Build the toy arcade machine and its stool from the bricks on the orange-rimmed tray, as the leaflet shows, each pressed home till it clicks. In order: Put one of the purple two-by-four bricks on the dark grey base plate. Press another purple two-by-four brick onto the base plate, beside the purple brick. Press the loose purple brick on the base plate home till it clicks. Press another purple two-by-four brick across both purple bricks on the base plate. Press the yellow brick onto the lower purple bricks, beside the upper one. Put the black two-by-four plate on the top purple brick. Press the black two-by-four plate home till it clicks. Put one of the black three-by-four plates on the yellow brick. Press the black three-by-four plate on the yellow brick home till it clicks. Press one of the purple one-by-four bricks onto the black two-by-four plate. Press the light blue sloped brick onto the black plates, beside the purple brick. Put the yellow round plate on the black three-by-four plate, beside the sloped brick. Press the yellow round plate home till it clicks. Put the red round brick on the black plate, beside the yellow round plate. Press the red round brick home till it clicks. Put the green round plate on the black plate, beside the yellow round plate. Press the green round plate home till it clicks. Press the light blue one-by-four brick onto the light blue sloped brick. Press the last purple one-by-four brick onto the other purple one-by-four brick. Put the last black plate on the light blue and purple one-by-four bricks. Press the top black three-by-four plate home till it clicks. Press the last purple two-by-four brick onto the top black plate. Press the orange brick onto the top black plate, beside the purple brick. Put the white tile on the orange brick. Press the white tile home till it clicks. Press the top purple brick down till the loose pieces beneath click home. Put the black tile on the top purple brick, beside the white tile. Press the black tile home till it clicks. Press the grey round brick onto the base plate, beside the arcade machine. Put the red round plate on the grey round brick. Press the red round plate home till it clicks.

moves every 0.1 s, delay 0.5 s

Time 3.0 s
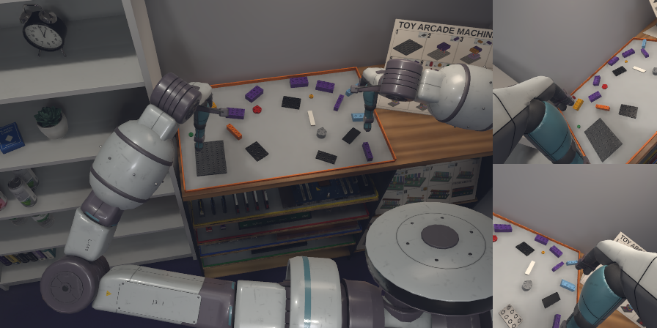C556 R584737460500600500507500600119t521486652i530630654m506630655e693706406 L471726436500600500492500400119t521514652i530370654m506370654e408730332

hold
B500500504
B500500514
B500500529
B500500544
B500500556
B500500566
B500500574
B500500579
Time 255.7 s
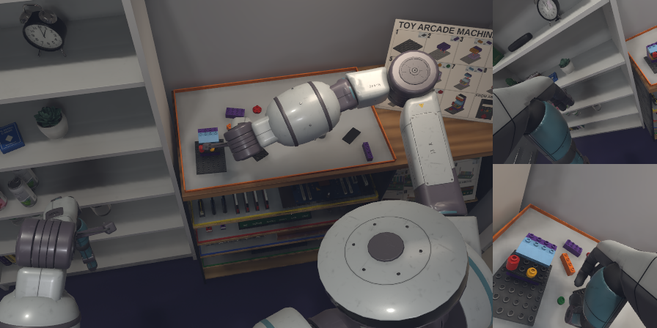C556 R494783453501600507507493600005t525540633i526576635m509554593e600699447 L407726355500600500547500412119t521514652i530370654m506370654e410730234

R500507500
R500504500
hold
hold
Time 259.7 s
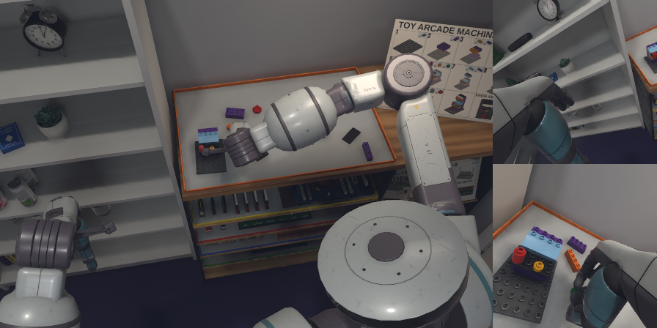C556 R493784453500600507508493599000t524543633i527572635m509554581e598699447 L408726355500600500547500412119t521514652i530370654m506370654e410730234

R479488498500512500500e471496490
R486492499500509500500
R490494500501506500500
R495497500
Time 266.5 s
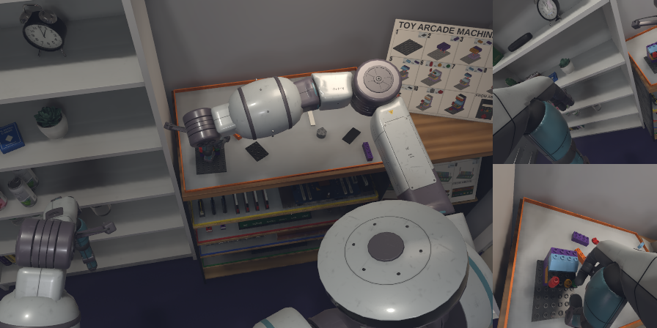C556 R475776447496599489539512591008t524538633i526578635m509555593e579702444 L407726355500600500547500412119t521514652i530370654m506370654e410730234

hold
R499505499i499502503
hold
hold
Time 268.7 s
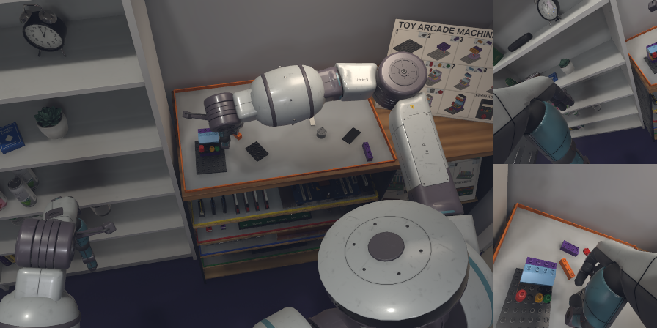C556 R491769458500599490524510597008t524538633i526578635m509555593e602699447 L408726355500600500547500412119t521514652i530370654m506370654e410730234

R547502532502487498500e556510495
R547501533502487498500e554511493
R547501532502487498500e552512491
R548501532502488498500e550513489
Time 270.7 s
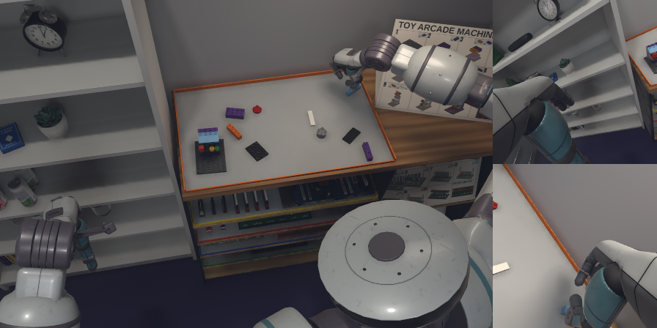C556 R586772521512599510441499581008t524538633i526578635m509555593e689722425 L408726355500600500547500412119t521514652i530370654m506370654e410730234

hold
hold
R500508499t500499500i500501500
R500517499
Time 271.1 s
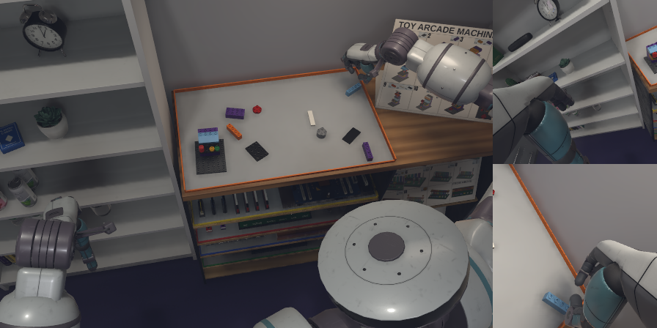C556 R594772526511599513436497577008t524538633i526578635m509555593e691723423 L408726355500600500547500412119t521514652i530370654m506370654e410730234

R501526499500501500500
R501528499
R500527499
R500524499e500503500
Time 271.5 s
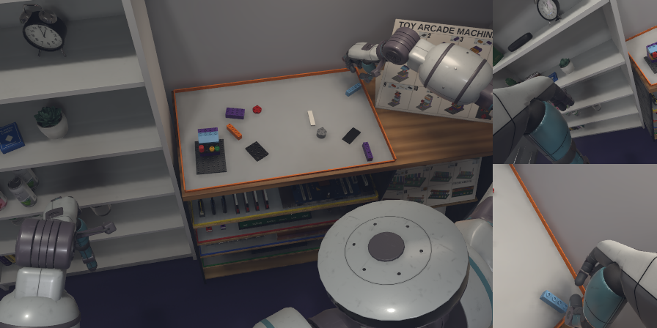C556 R595772526511598514436497576008t524538633i526579635m509555593e692724423 L407726355500600500547500412119t521514652i530370654m506370654e410730234

R500519500
R500515500
R500512500
R500508500
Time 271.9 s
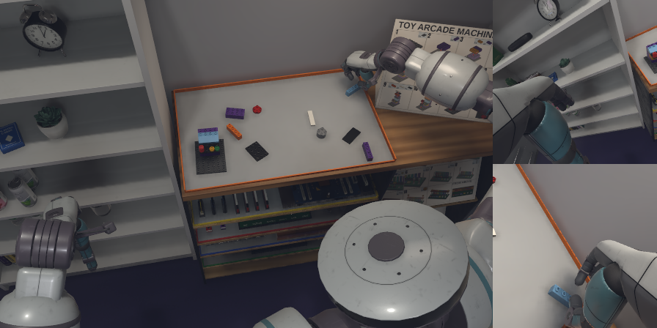C556 R595783526511598513436497577009t524537633i526579635m509555593e692727423 L408726355500600500547500412119t521514652i530370654m506370654e410730234

R500504500
hold
hold
Rt500502500i500498500
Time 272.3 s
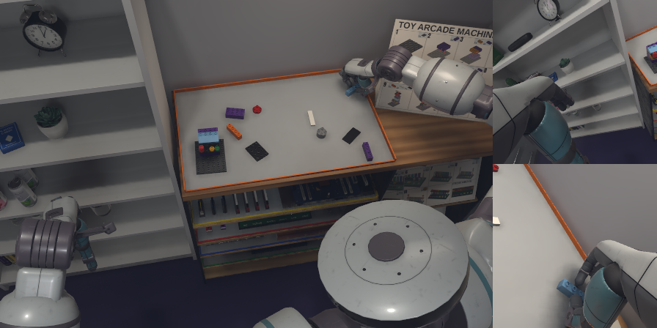C556 R595790526511598513436497577009t524537633i526579635m509555593e692728423 L407726355500600500547500412119t521514652i530370654m506370654e410730234

Rt500505500i500495500
hold
Ri500495500
Rt500499501i500498500
Rt500499500i500498499
Rt501502499i501497498m500500496
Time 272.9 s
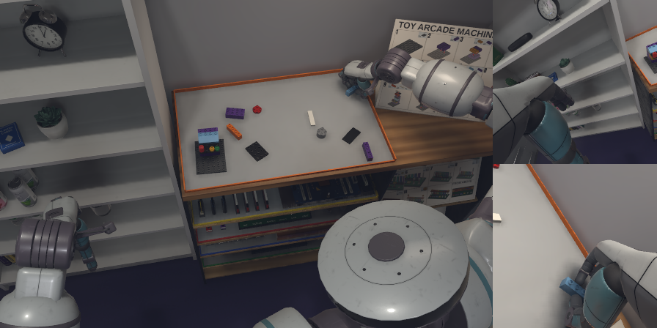C556 R595791526511598514436497577008t524538633i526578635m509555593e692728423 L407726355500600500547500412119t521514652i530370654m506370654e410730234

Rt501503498i501496498
Rt501505498i501495498m500500496
Rm500500496
Rm500500496
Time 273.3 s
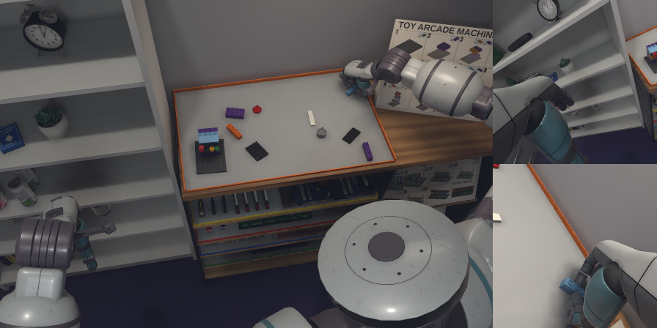C556 R595791526511598514436497577003t524541633i527575636m509555593e692728423 L407726355500600500547500412119t521514652i530370654m506370654e410730234

Rm500500496
Rm500500496
Rm500500496
hold
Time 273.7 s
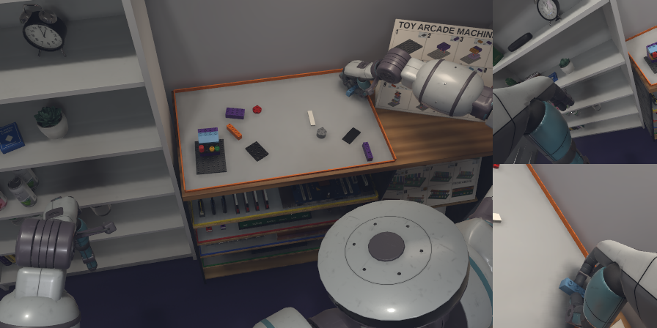C556 R595791526511598514436497577002t524541632i527573635m509555588e692728423 L407726355500600500547500412119t521514652i530370654m506370654e410730234

Rm500500497
R499496499
R498488499500501499500m500501498
R489484494501503500500
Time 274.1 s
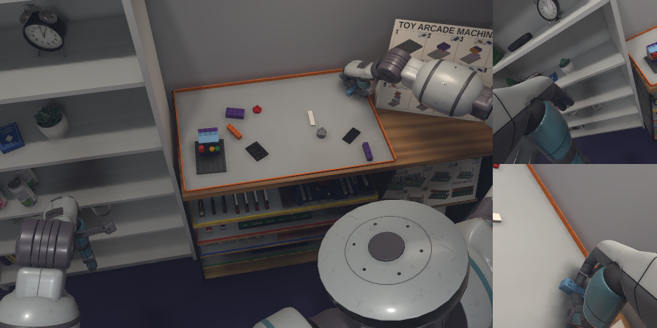C556 R595791526511598514436497577002t524541633i527573635m509555583e692728423 L407726355500600500547500412119t521514652i530370654m506370654e410730234

R475486487501506500500
R463492480500509500500e483489512
R455496476500511499500e476487517
R451498474500512499500e470486520
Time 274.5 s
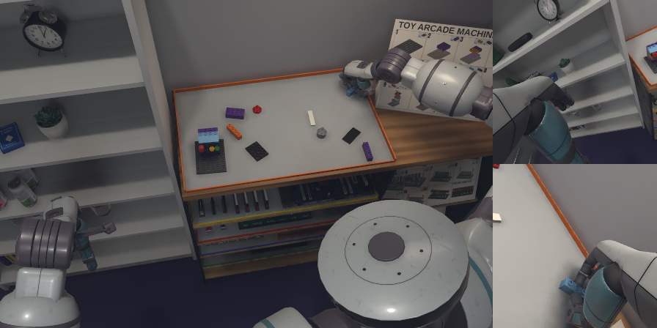C556 R595790526511598514436497577002t524541633i527573635m509555580e692728423 L407726355500600500547500412119t521514652i530370654m506370654e410730234

R450499473500513500500e467487521
R451499473500513500500e462487522
R451500473500512500500e459488522
R452500474500512500500e458489521
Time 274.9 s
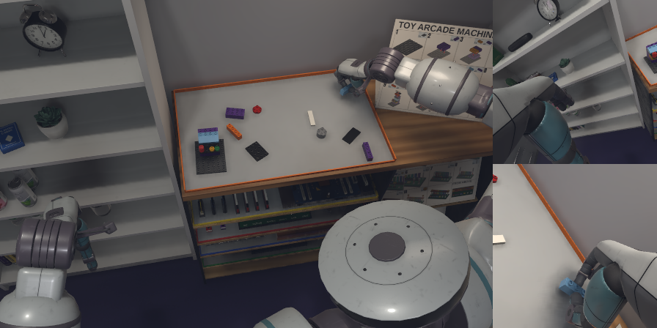C556 R584785520512598513444496583002t524541632i527573635m509556579e686724427 L408726355500600500547500412119t521514652i530370654m506370654e410730234

R455499476500511500500e457488519
R459501477500510499500e458490517
R463502479500509499500e459492515
R467502482500509500500e461495513
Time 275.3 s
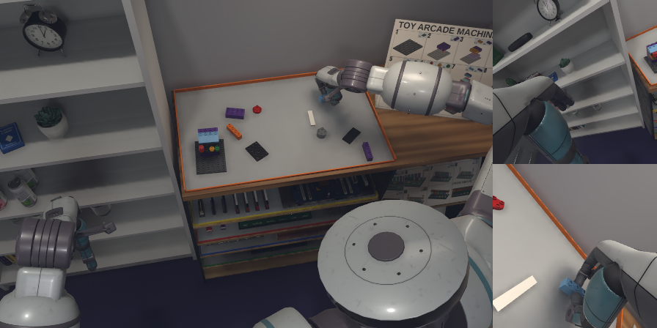C556 R565785509515598510459496591002t524541632i527573635m509556579e672719436 L408726355500600500547500412119t521514652i530370654m506370654e410730234

R470503484500508500500e466493510
R474504486500507500500
R478504487500505499500
R483506490500504500500
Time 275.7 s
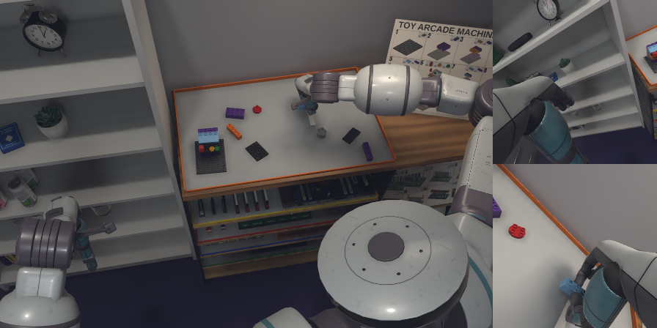C556 R547785500516598508474496596002t524541632i527573635m509556579e656715444 L407726355500600500547500412119t521514652i530370654m506370654e410730234

R489509494
R494510497500501500500
R498508499
R499505500
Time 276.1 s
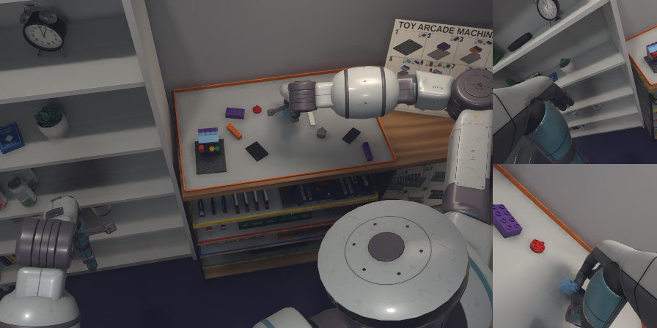C556 R535787494517598506485496599002t524541632i527573635m509556579e643714447 L407726355500600500547500412119t521514652i530370654m506370654e410730234

R500503500
hold
hold
hold
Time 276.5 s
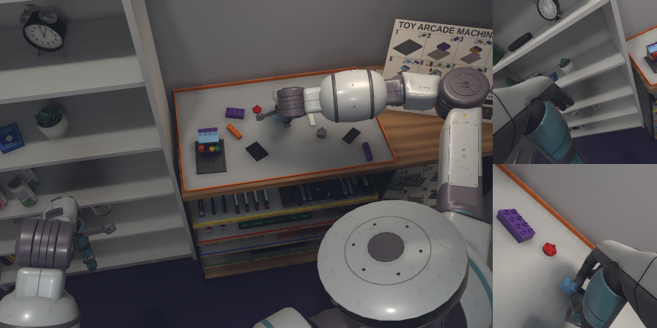C556 R531790491517598506487496599002t524541632i527573635m509556579e639715449 L408726355500600500547500412119t521514652i530370654m506370654e410730234

Rt500502499i500498499
Rt500499500i500499500
Ri500501500
hold
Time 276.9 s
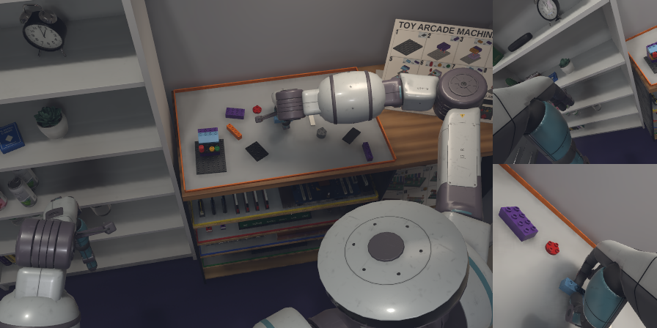C556 R531791491517598506487496599002t524541632i527573635m509556579e639715449 L407726355500600500547500412119t521514652i530370654m506370654e410730234

Rt500499500i500502500
hold
Rt500495500i499505499
Rt500496500i499504500
Rt500498500i499504500m500499506
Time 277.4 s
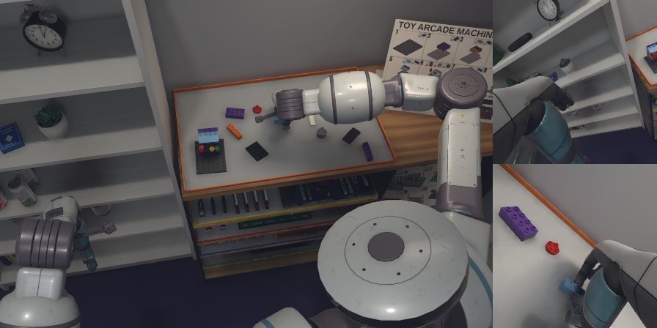C556 R531791491517598506487496599005t524540633i527574635m509556579e639715449 L407726355500600500547500412119t521514652i530370654m506370654e410730234

Rm500500507
R500495500m500500507
R500487500m500500507
R500480500500498500500m500499506e505490497
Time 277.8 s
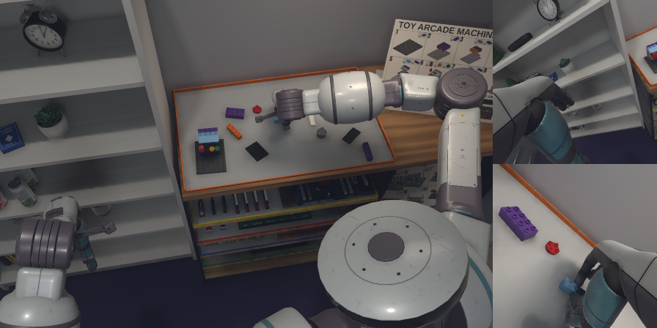C556 R531791491517598506487496599010t524536633i526578635m509556579e639715449 L407726355500600500547500412119t521514652i530370654m506370654e410730234

R500479500500492501500m500499505e512489495
R500483500499486501500t500496501i499504500
R501489500499482502500t500493501i499507500
R501493500499481502500t500491501i499508500m500500501
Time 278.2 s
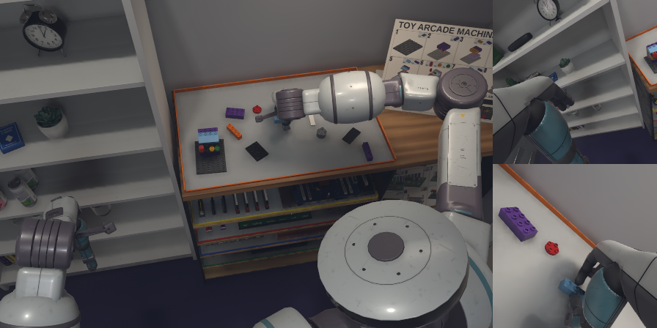C556 R531789492517598506487496599011t524536633i526580635m509555587e639715449 L407726355500600500547500412119t521514652i530370654m506370654e410730234

R501494500499481503500
R500494500498480503500t500497500
R501495501498480503500e522503493
R501496501498480502500
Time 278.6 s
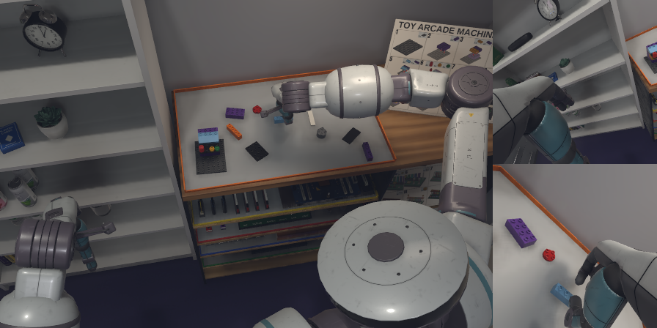C556 R531782491515599508471497596015t524533633i526583635m509554592e645712447 L407726355500600500547500412119t521514652i530370654m506370654e410730234

R501495501498480502500
R500496500498480502500
R500496501498481502500
R500496501497481502500
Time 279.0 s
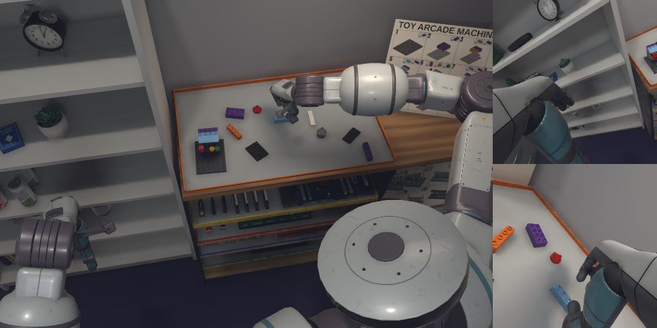C556 R531780492510599510446497584024t524527634i525589635m509554593e654714444 L407726355500600500547500412119t521514652i530370654m506370654e410730234

R501496501497480502500e508503497
R501495501497480502500
R500495501498480502500
R500495501497481501500
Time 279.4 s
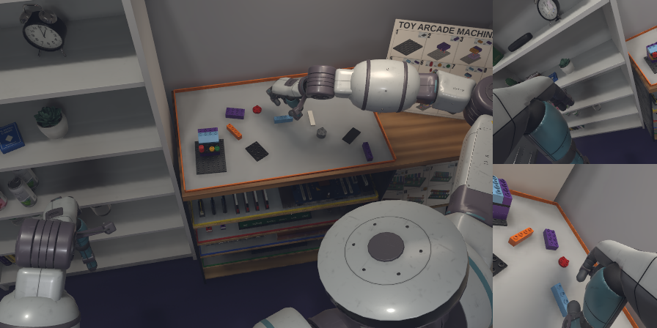C556 R531778492505599510426497567024t524527634i525589635m509554593e660716442 L408726355500600500547500412119t521514652i530370654m506370654e410730234

R500496501497481501500
R500496501497480501500
R500496501497480501500e494506503
R500495501497481500500
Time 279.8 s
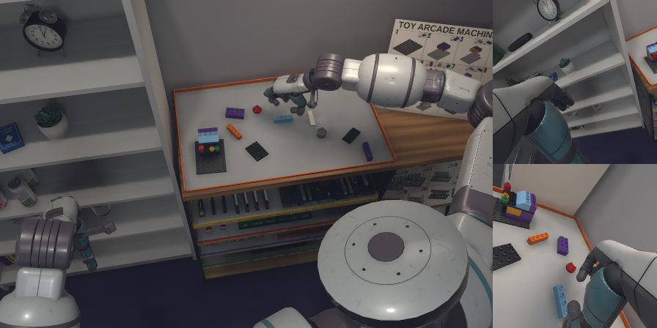C556 R531776492501600508410497544024t524527634i525589635m509554593e663718441 L407726355500600500547500412119t521514652i530370654m506370654e410730234

R499495501497482500500
R499497500498484500500
R499498501498487500500
R500498501498490499500
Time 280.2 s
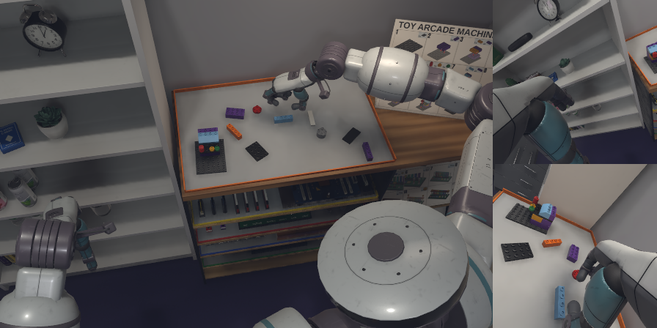C556 R531774492498600504402497518024t524527634i525589635m509554593e662721442 L407726355500600500547500412119t521514652i530370654m506370654e410730234

R500497500499493499500
R500499500500496500500
R500500500500498500500
hold
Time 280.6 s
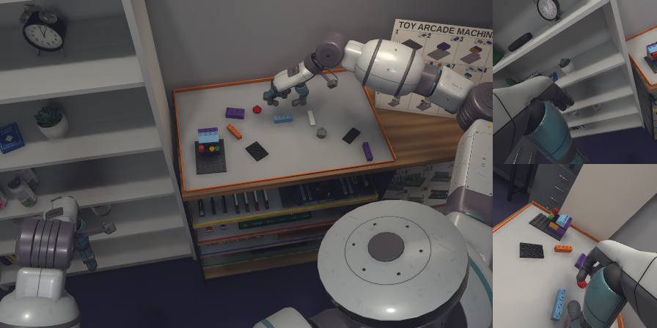C556 R530772492497600501400497495024t524527634i525589635m509554593e658724444 L407726355500600500547500412119t521514652i530370654m506370654e410730234

hold
hold
Rt501499501i500502502
Rt501493509i498510511
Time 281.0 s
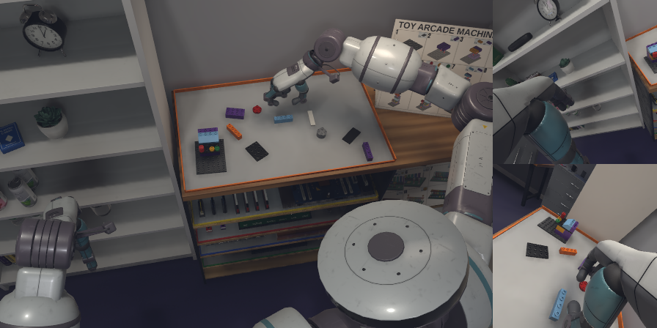C556 R530772492497600500401497488024t524527634i525589635m509554593e656725445 L407726355500600500547500412119t521514652i530370654m506370654e410730234

Rt501479518i497525518
Rt501467517i497532515
Rt498468509i499526506
hold
Rt497492499i500506499
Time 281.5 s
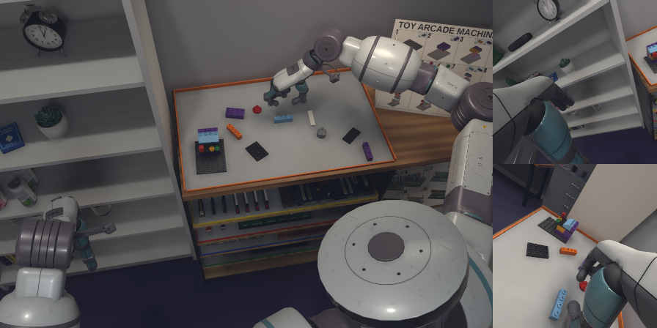C556 R530772492498600500401498488027t524526636i524592639m509554593e656725445 L407726355500600500547500412119t521514652i530370654m506370654e410730234

Rt498497499
hold
hold
R500504499t499508501i500497501
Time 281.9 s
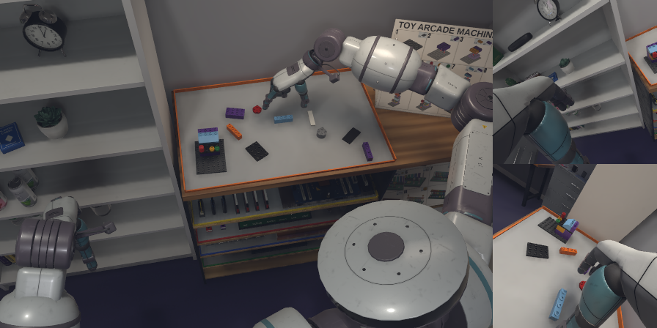C556 R530772492498600500401498488080t523490653i521626653m509554593e656725445 L407726355500600500547500412119t521514652i530370654m506370654e410730234

R500509498500499500500t500512502i500494502
R500514498499498500500t500514501i500491502
R500516498t500512500i500490501e501505500
R500516498500498500500t500510500i500489500e501505500
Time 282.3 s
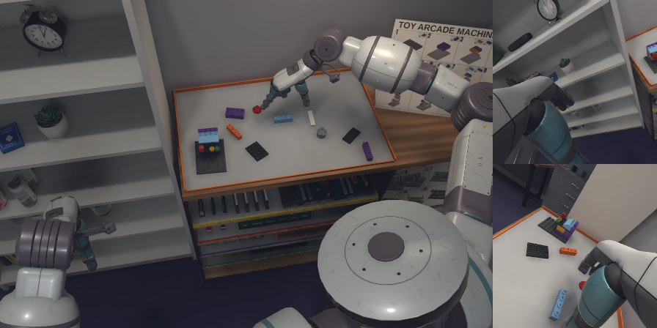C556 R530772492498600500401498488084t522487652i521629653m509554593e656725445 L407726355500600500547500412119t521514652i530370654m506370654e410730234

R500516498t500510500i500490500e501504500
R500515499t500507500i500490500e501505500
R500513500t500506500i500490500e501505500
R500511500t499500500i500502500e501505500
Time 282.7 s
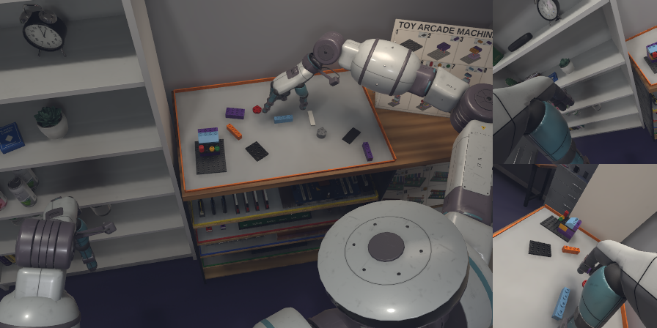C556 R530776492498600500401497486064t522502653i521619655m509554593e656727445 L407726355500600500547500412119t521514652i530370654m506370654e410730234

R500510500t500509500i500495500m500500498e501505500
R500508500t500499500i500500499m499500500e500502500
R500506500t500501500
R500505500i500498500m500500501
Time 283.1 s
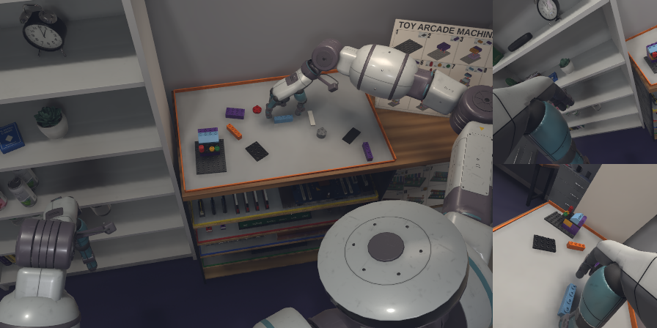C556 R530782491498600500401498485048t522511653i521606655m509554593e656729446 L407726355500600500547500412119t521514652i530370654m506370654e410730234

R500505499t500509499i500491500m500500499
R500502500t500500499i500498500m501500500
Rt500499500
Rt500503500i500495500
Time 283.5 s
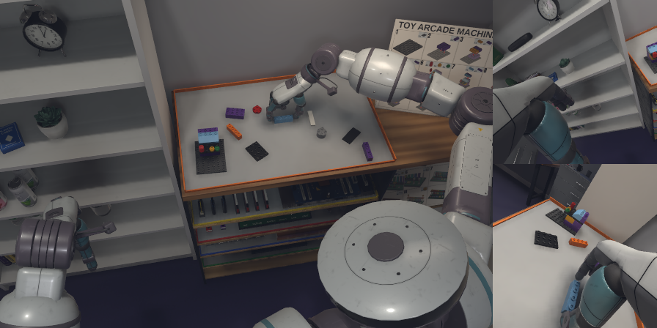C556 R530785491498600500401498485045t521514653i522604654m508554592e656730446 L407725355500600500547500412119t521514652i530370654m506370654e410730234

Rt501517499i502482499m500500497
Rt502529496i503471496m500499496
Rt500506500i500495500m499500500
Rt501517498i502484498m500500499
